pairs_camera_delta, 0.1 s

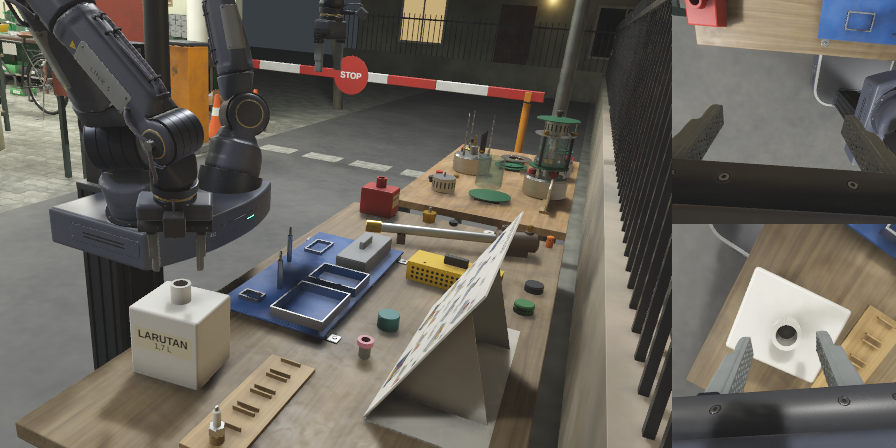R -259 62 901, -11 84 53, 98 0 21, 58. L -21 -440 1530, -7 93 35, -43 29 -86, 110. Base. Camera 592, 7 -94 -35

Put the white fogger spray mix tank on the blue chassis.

R: position x=+0 y=+6 z=+3 | L: position x=+0 y=+0 z=+0 | base forward=+0 left=+0 turn_left=+0.0
